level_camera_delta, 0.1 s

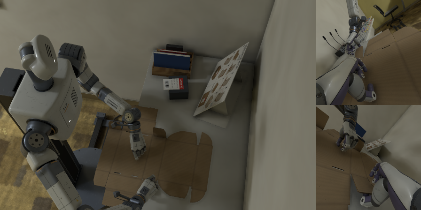R -83 1773 615, 23 91 35, 50 -42 76, 25, tips 17 19 107, 17 75 107, 6 43 75, -10 40 66, -21 39 60. L -162 1789 796, 4 98 -20, -18 20 96, 24, tips 17 -19 106, 16 -74 107, 6 -43 74, -10 -40 66, -21 -39 60. Camera 1793, -2 85 52, 100 3 0

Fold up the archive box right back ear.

R504476517497500502499t500500500i500500501m500500500r500500500l500500500 L500505500500500500501t500500500i500500500m500500500r500500500l500500500
